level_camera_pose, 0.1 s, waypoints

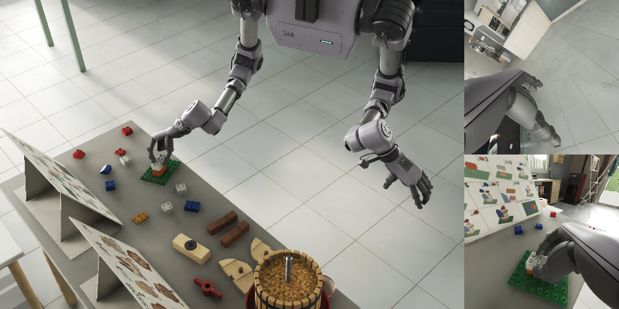R -316 1157 1337, -24 84 -48, -92 -4 38, 24, tips 15 28 124, 22 65 125, 5 68 125, -12 43 56, -28 40 51. L 461 1101 1075, 15 98 12, -73 3 69, 96, tips 15 12 123, 26 -105 124, 5 -106 125, -16 -106 122, -40 -102 103. Base. Camera 1212, -3 65 76, 100 5 0
R421789584476584452408496538024t500500500i500500500m500500500r500500500l500500500 L615775519515598512427503569096t500500500i500500500m500500500r500500500l500500500 B500500500

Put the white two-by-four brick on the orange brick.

R421790584470584454408487536009t501513497i500496500m500490496r500499501l501499501 L615775519515598511427503569096
